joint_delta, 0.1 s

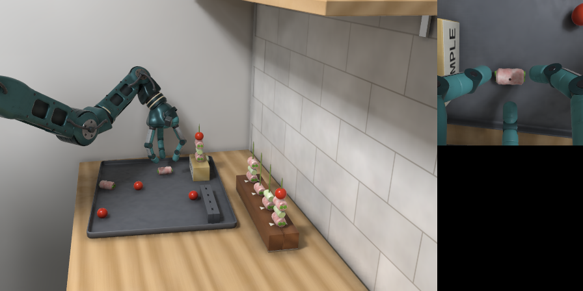R joints -47 50 64 -45 -101 -124, 509 328 65, 1 -16 -99, -90 43 -8, 49, tips 0 -33 153, 29 17 153, -28 16 153. Torso joints 633. Base. Camera 355 -980 587, 22 91 -35, 97 -24 1

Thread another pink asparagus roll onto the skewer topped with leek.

R501495493501507510501t500500500i500500500m499500500 B500500500
